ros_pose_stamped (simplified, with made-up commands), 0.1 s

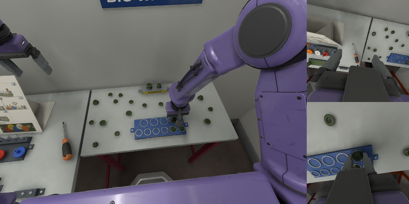R 406 -140 36, 0 0 -100, 1 -100 0, 33. L 521 386 292, 0 0 -100, 0 -100 0, 94. Base. Head -6 57. Camera 120 -7 636, 55 -6 -84, -10 -99 0
right_pose: {position: {x: 0.4062, y: -0.1401, z: 0.0359}, orientation: {x: -1.000, y: -0.003, z: 0.002, w: 0.000}}
right_gripper: {position: 0.0329}
left_pose: {position: {x: 0.5215, y: 0.3862, z: 0.2917}, orientation: {x: 1.000, y: 0.000, z: 0.000, w: 0.000}}
left_gripper: {position: 0.0940}
base: {forward: 0.0000, left: 0.0000, turn_left: 0.000}
head: {pan: -0.100, tilt: 0.988}

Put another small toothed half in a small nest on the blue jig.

right_pose: {position: {x: 0.4106, y: -0.1576, z: 0.0657}, orientation: {x: -1.000, y: -0.004, z: 0.001, w: 0.000}}
left_pose: {position: {x: 0.5215, y: 0.3861, z: 0.2917}, orientation: {x: 1.000, y: 0.000, z: 0.000, w: 0.000}}
head: {pan: -0.101, tilt: 0.988}
